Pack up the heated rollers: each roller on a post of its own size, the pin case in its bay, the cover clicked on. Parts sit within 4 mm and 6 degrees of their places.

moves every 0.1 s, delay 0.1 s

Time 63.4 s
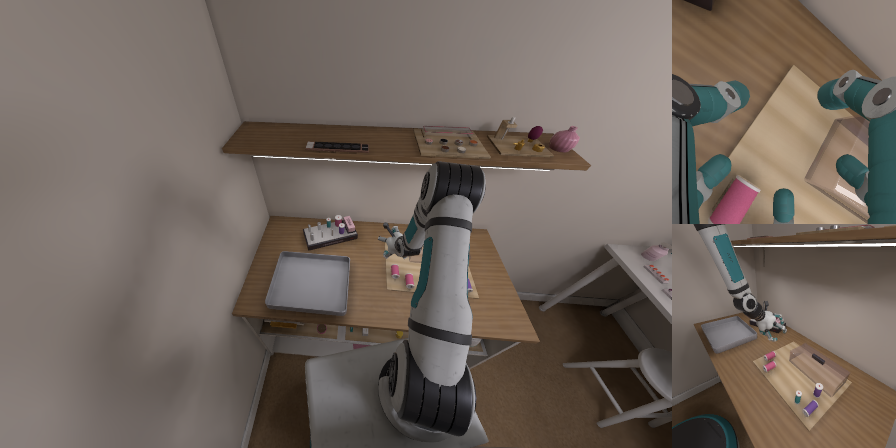C547 R571715417501576565595520475087t500448646i548484647m530541647r470541646l451484647e561573338

R536514469497504500500
R534516470498504500500
R528518474498503500500
R521519480498502500500
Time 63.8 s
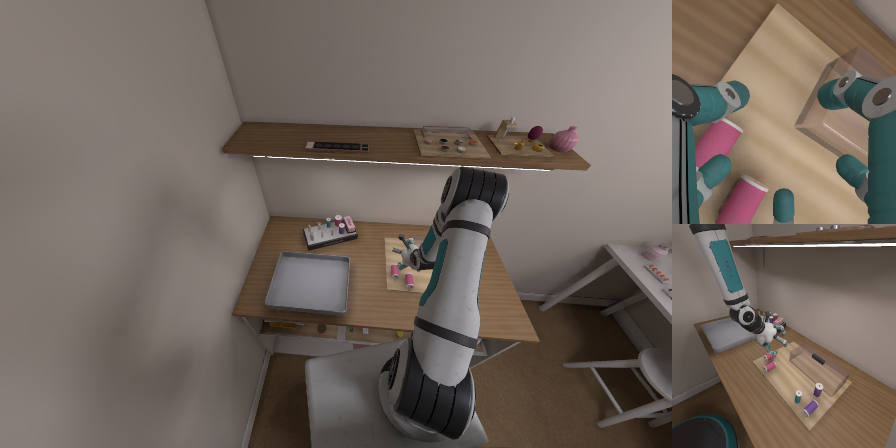C547 R588722402506578562592519467087t500448646i548484647m530541647r470541646l451484647e572575336

R513515488
R506512493500501500500
R502506497
hold
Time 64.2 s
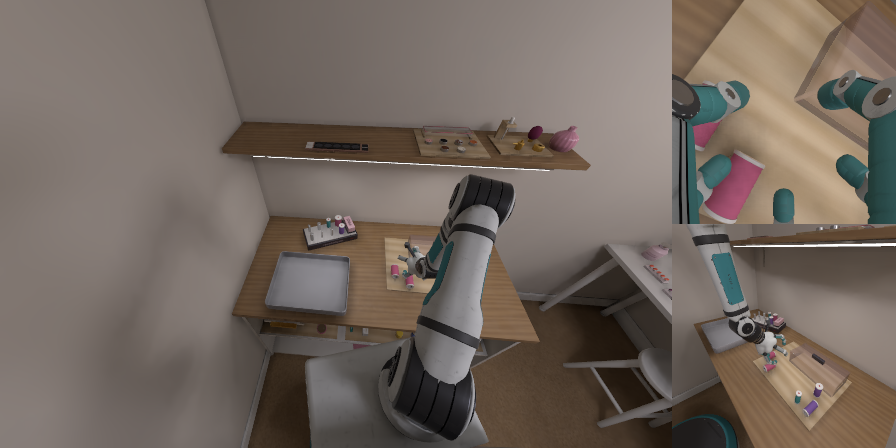C547 R592729398506579561592519465087t500448646i548484647m530541647r470542646l451484647e577580337

R500499499
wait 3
R499499500
hold
R499499499
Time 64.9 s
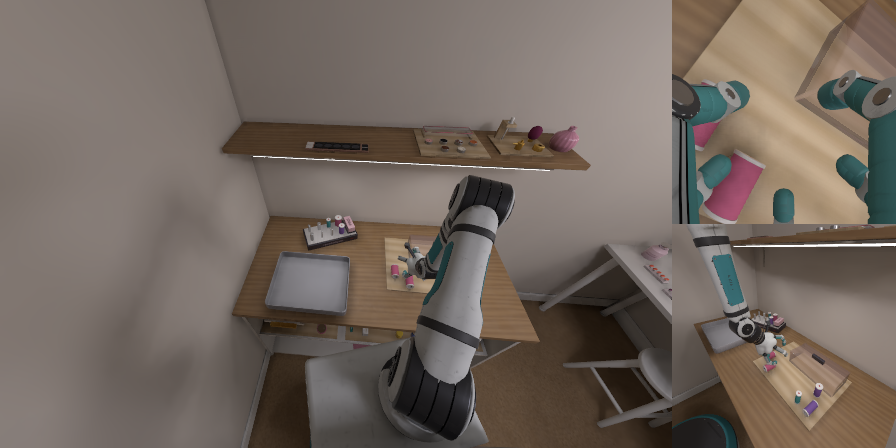C547 R592729398506579561592519465087t500448646i548484647m530541647r470542646l451484647e578581337

hold
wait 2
R500505500
R500512500
R500517499
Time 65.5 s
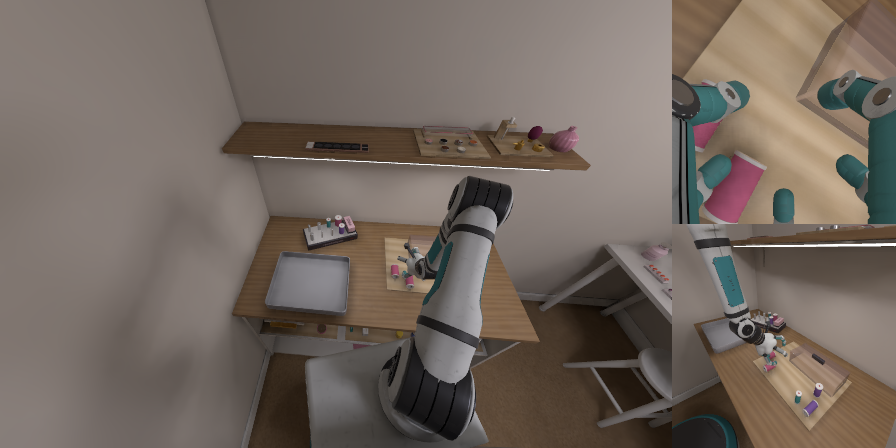C547 R592731398506579561592519465087t500448646i548484647m530541647r470542646l451484647e578582338

R500518499
R500518499
R500515499t500501500i498501500m499499500r501499500l502501500
R499511499t500505500i495502500m497496500r503496500l505502500
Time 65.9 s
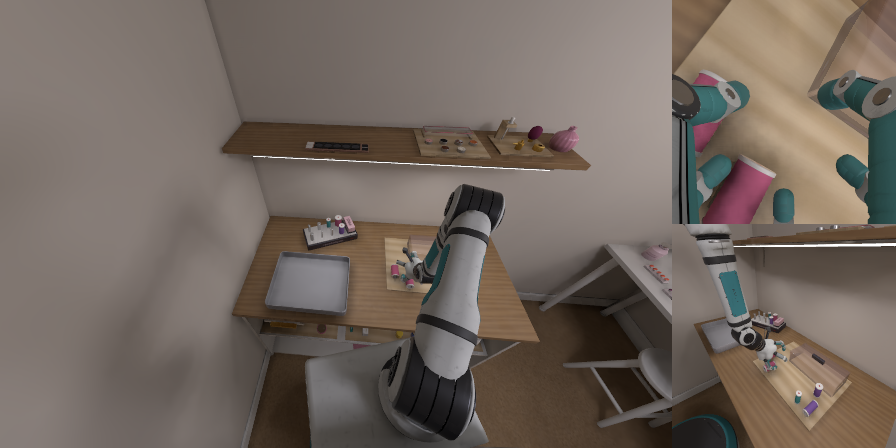C547 R592739398506579561592519465087t500448646i548484647m530541647r470541646l451484647e579589340

R500507499t500508500m495493500r505493500l508503500
R500503498t500505500i495502500m497496500r503496500l505502500
R499502497t500505500i495502500m497496500r503496500l505502500
R499501497t500501500i499500500m499499500r501500500l502500500
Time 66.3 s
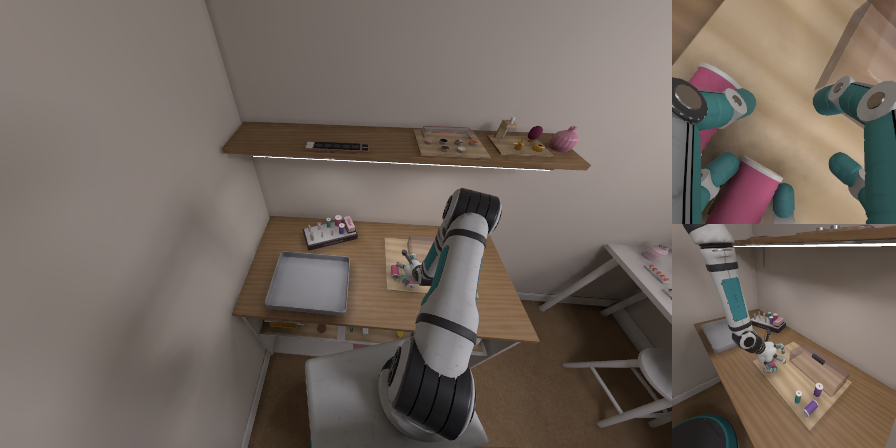C547 R592742398506579561592519465074t500455646i543486647m526536647r473536646l457486647e580592341

R500501497t500504499i495501498m496495498r503495499l506502498
R500500497t500505499i493502498m496494498r504494498l508502498
R499500497t500505499i492502498m495493498r504493498l508503498
Rt500504499i494502499r504494499l507503499
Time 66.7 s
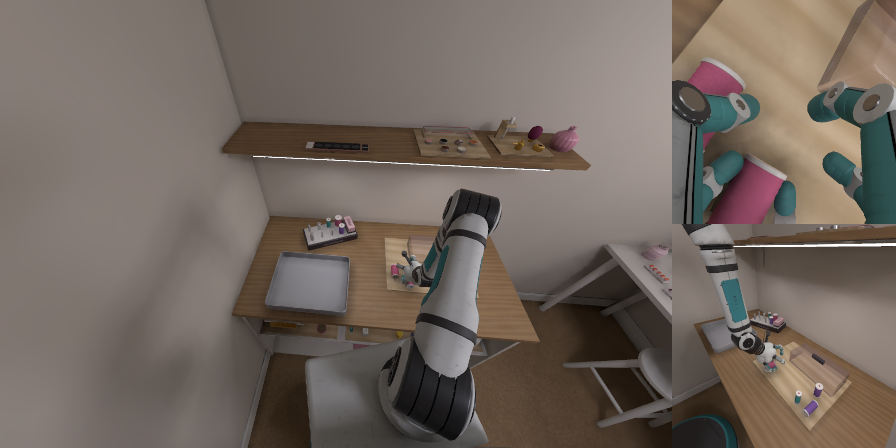C547 R592743397506579561592519465064t500460646i537488645m522531645r477534645l463486646e580593341

Rt500498501i503499502m502503502r498499502l497501501
R500499499l495502501
Rr496499501l495502501
Rl497502500
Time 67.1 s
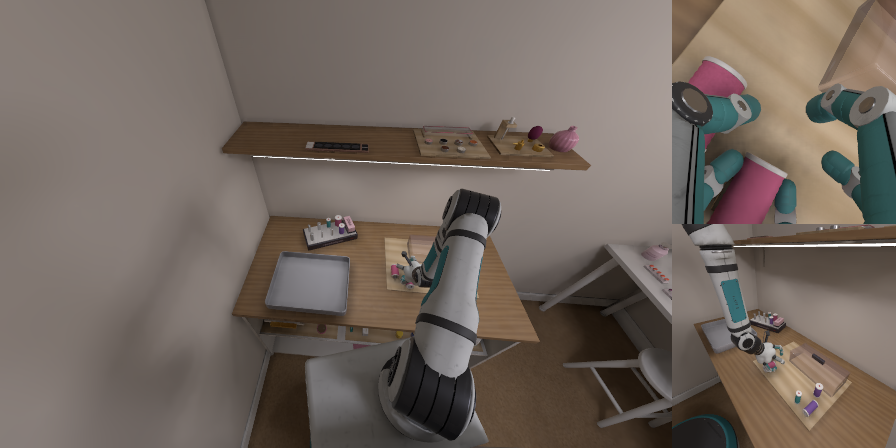C547 R592743397506579561592519465065t500459646i538488647m523532646r477534647l461486647e580593341

Ri501500500l498503500
R500499499
R500497499
R500494499
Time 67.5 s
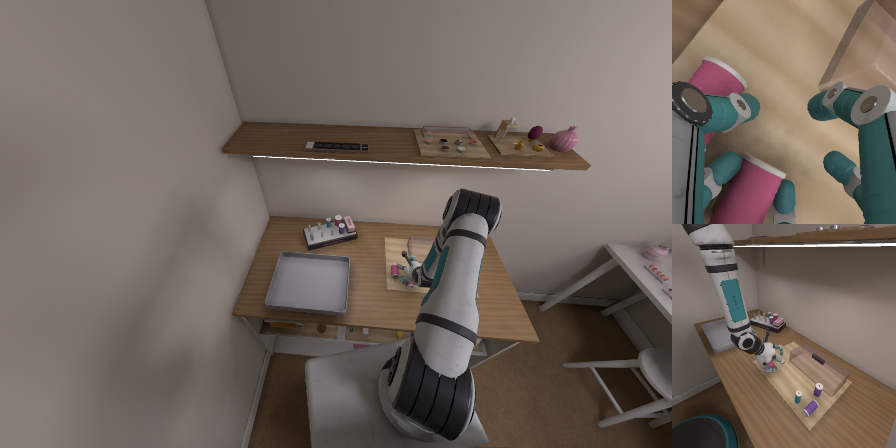C547 R592743397506579561592519465066t500459646i539487647m524533647r476534647l459487647e580593341

R500491499l501503500
R500487499r499497499
R500484499l502502500
R500481499l503502500
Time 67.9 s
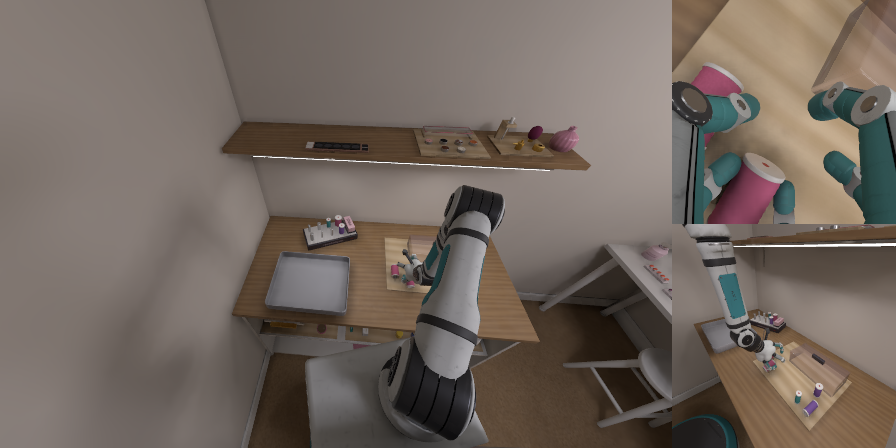C547 R592738397507579561592519465067t500459646i539487647m524533647r475534647l458487647e579590340

R500479500r500497499
R499482499l504503499
R499487499r500496499
R500492499l504503499
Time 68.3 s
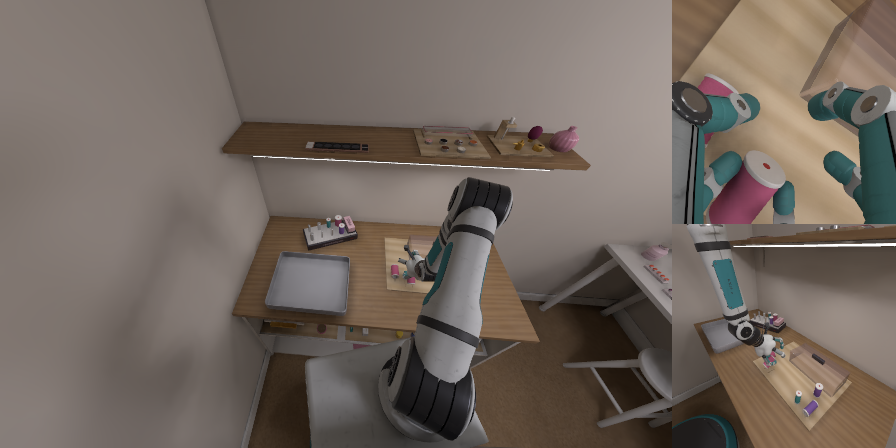C547 R592732397507579561592519465066t500459646i539487647m524533647r475534647l460487647e578583338

Rr500496500
hold
Rr501496500
hold
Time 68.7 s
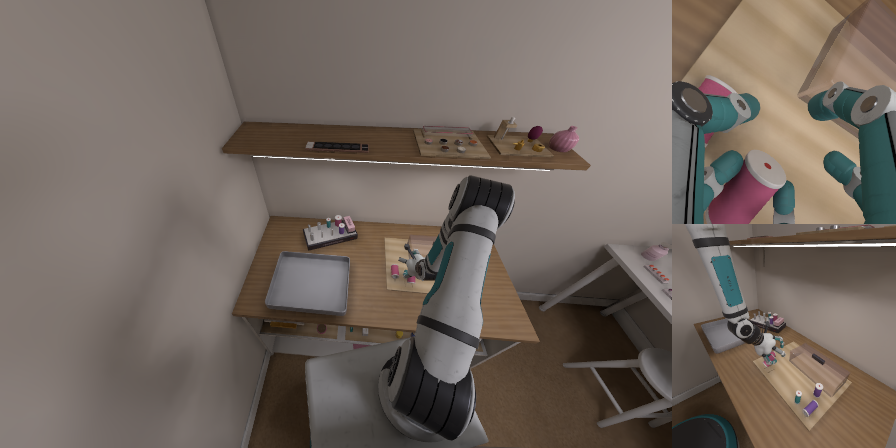C547 R592730397506579561592519465066t500459646i539487647m524533647r475534647l461487647e578581337

R499498500r501495499
R498493500l503504499
R496486502
R489478507501499500500
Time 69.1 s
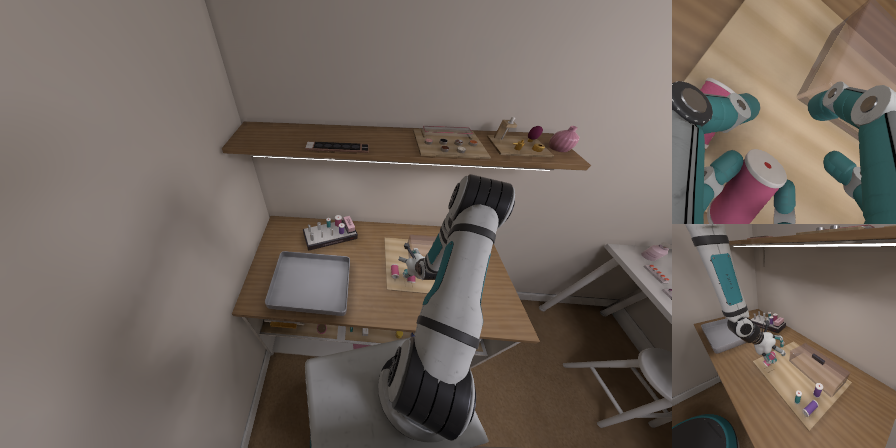C547 R592728397507579561592519465066t500459646i539487647m524533647r476534647l461487647e577580337

R481473513502499500500
R473472520503498499500l502504498
R466473525504497499500
R461476527504497500500
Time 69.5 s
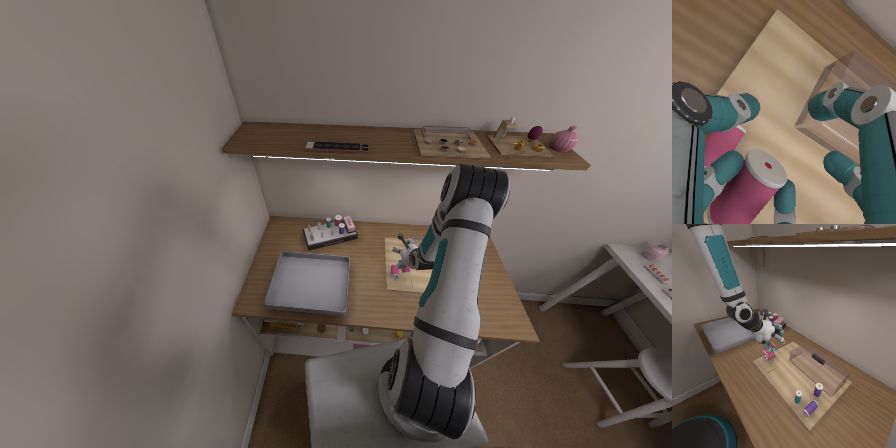C547 R583717405506577564593519468066t500459646i539487647m524533647r476534647l462487646e570573335

R460479528504497500500r499495499l502504499
R460481529505497500500
R459482529505497500500l502504500
R459484529505497500500
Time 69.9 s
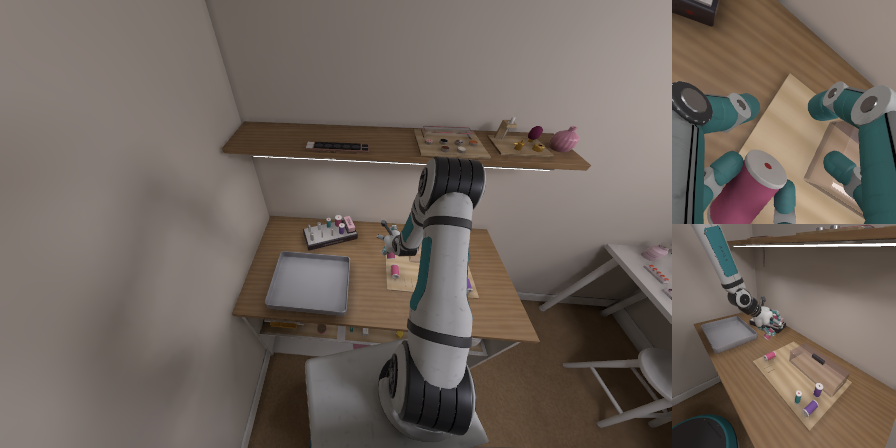C547 R565708417503573569594521474066t500459646i539487647m524533647r476534647l461487646e558569336

R458485529505497500500r499494498l502505500
R458487529505497500500
R458487529505497500500
R458489529505497500500r499495499
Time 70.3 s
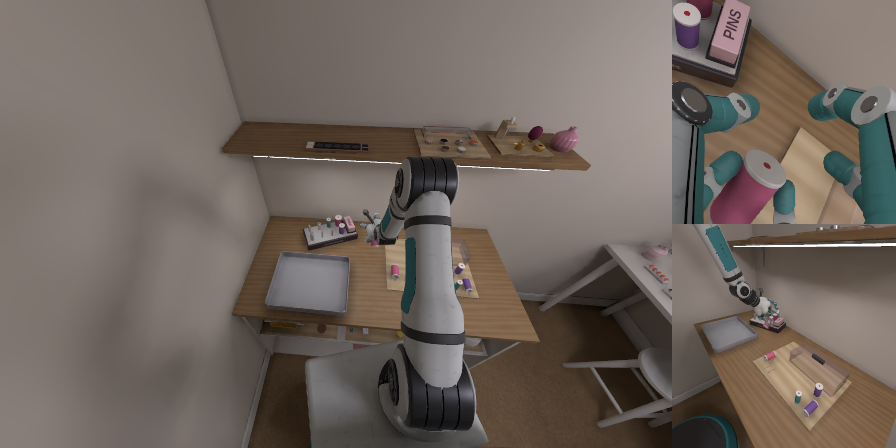C547 R547702431500568574595522479065t500459646i539487647m524533647r476533646l460487647e547569338

R457490529505497500500
R457491528505496500500
R457491528505496501500r499495500
R457493528505497501500l503506499
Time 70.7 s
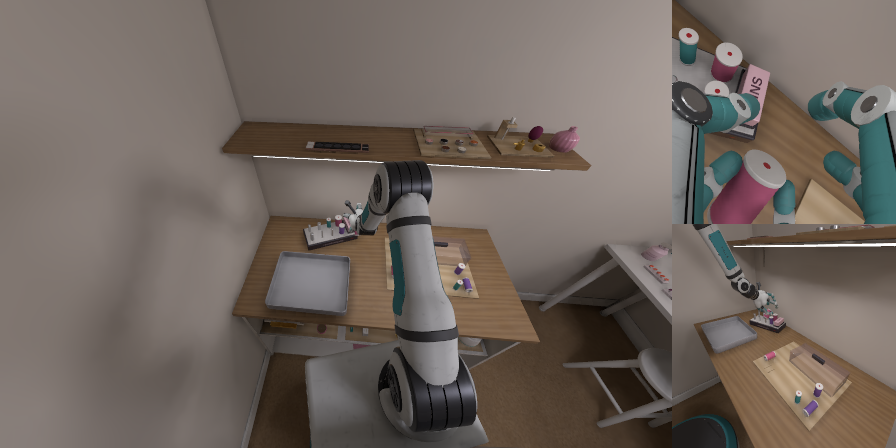C547 R528699444497562578596523485065t500459646i539487647m524533647r476533646l460487647e537572340

R457494529506497501500r499495500l504506499
R457496528506497500500
R457497527505496500500
R456499527505496501500r499494499
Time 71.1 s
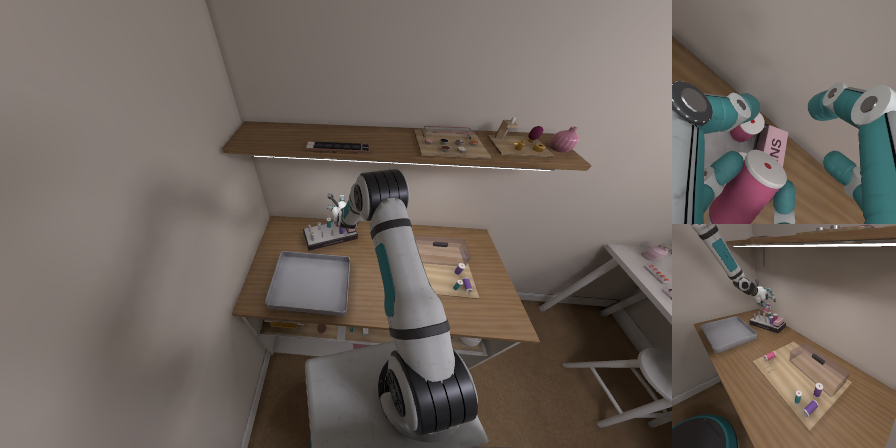C547 R511697455493557582596525491066t500459646i539487647m524533647r476534647l461487647e528580343

R457501527506497501500
R457505527506497501500
R459509526505496501500
R465514522504497501500r499493498
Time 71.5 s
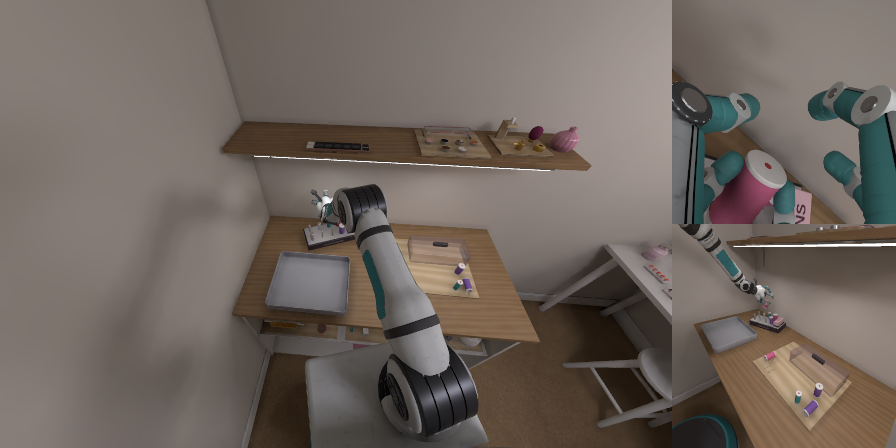C547 R489698469488550586596526498066t500459646i539487647m524533647r476534647l461487647e519593346

R474518516503498501500l503505498
R485518509
R495514504r499493499
R500507500
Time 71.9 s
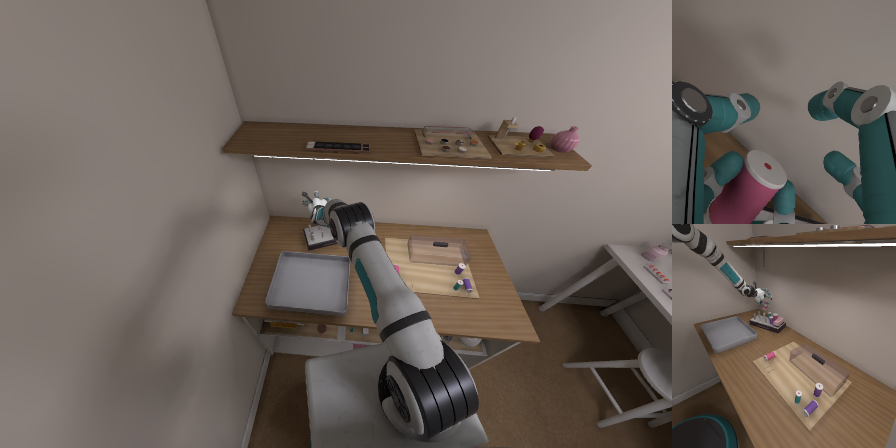C547 R479706475486547587596527501066t500459646i539487647m524533647r476534646l461487646e515609348

Rl503505499
hold
Rr500493499
hold
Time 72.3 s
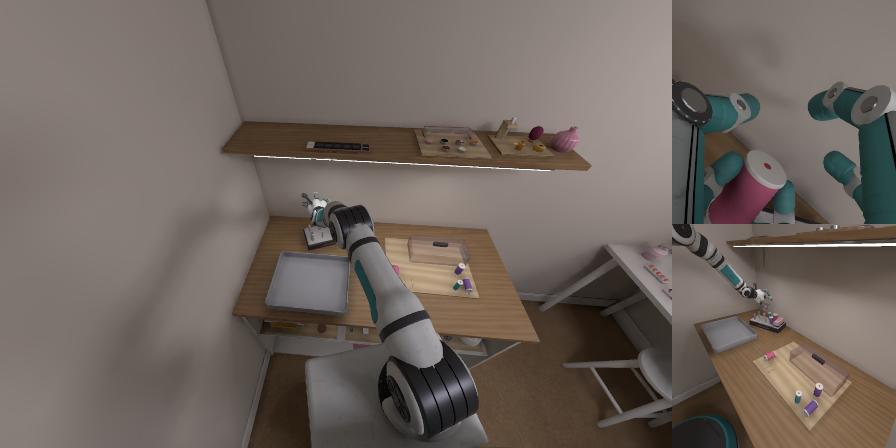C547 R479707476486547587596527501066t500459646i539487647m524533647r476534647l461487646e514611348

hold
R502499499
R503499499
hold
hold
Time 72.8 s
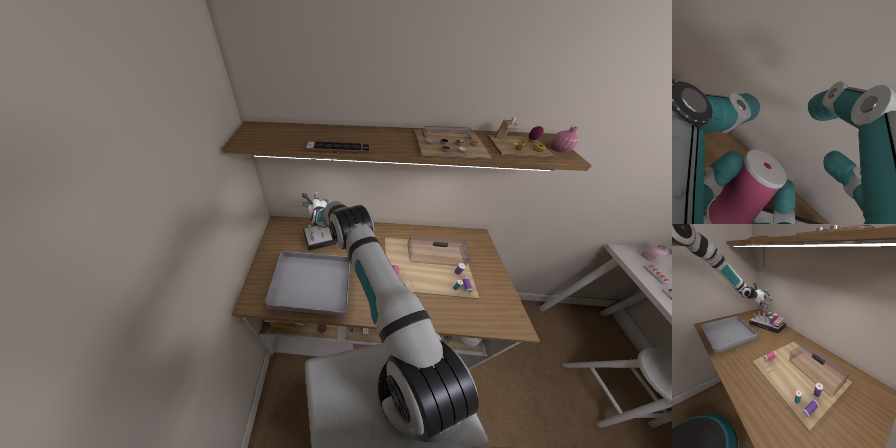C547 R479707476486547587596527501066t500459646i539487647m524533647r476533647l461487646e514611348

Rl503506500
hold
R502500499r499493498
R502502500l504506499
